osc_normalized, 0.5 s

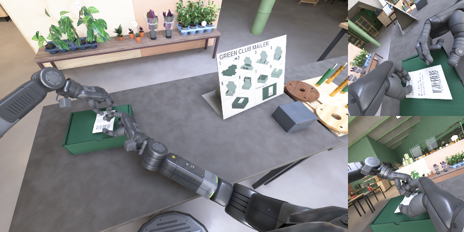R 467 166 131, 33 90 -29, 90 -21 37, 27, tips 16 26 125, 24 67 126, 6 68 125, -10 40 66, -22 40 59. L 573 197 94, 0 0 -100, -39 92 0, 11, tips 17 -34 124, 23 -60 125, 6 -60 125, -10 -40 65, -21 -39 58. Base. Head -10 48. Camera 88 -12 596, 63 -12 -77, -17 -98 1

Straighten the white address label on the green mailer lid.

[-0.182, -0.517, 0.259, 0.000, 0.000, 0.000, 0.44, 0.000, 0.000, 0.000, 0.000, 0.000, 0.000, 0.000, 0.000, 0.000, 0.000, 0.000, 0.000, 0.000, 0.000, 0.000, 0.000, 0.000, 0.000, 0.000, 0.000, 0.000, 0.77, -0.003, -0.006, -0.002, 0.000, 0.000, 0.000, 0.000, 0.000, 0.000, 0.001, -0.007, -0.014, -0.002, 0.000, -0.007, 0.000, 0.000, 0.000, 0.000, 0.000]
